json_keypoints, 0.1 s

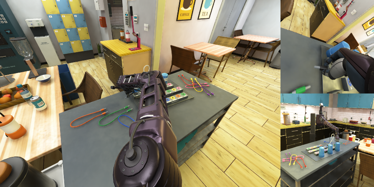R 290 -720 76, -8 -1 -100, 7 -100 0, 1, tips 10 30 104, 15 50 105, 6 37 53, -8 35 48, -18 35 43. Base. Head -78 37. Camera 68 -89 597, 16 -78 -60, -98 -20 0
{"arm": {"points": [299.3, -719.0, 195.8, 289.4, -709.4, 76.1, 290.9, -730.1, 76.2], "thumb": [9.7, 30.5, 103.8], "index": [15.4, 50.2, 105.1], "middle": [5.8, 37.5, 53.2], "ring": [-8.3, 35.2, 47.6], "little": [-18.5, 34.8, 42.7]}, "base": [0.0, 0.0, 0.000], "head": [-1.365, 0.647]}

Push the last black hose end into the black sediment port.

{"arm": {"points": [313.1, -719.0, 204.1, 287.1, -713.7, 86.6, 290.6, -733.4, 86.6], "thumb": [14.7, 52.6, 94.3], "index": [16.9, 28.6, 94.9], "middle": [5.8, 37.5, 53.1], "ring": [-8.4, 35.4, 47.5], "little": [-17.8, 34.4, 43.2]}}
